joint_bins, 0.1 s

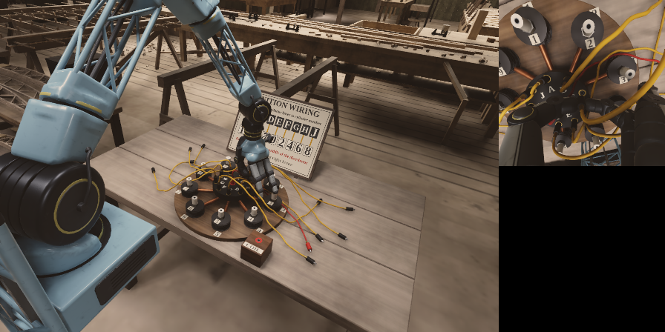R joints -11 43 -24 112 32 32 77, 661 -89 977, 0 0 -100, -38 -93 0, 7, tips 0 -17 157, 30 106 172, 0 14 160, -30 95 177. Torso joints 645. Base. Camera -121 -454 1621, 75 35 -56, 46 -88 6

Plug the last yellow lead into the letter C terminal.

128 128 128 128 128 128 128 0 128 128 128 128 128 128 128 128 128 128 128 128 128 128 128 128
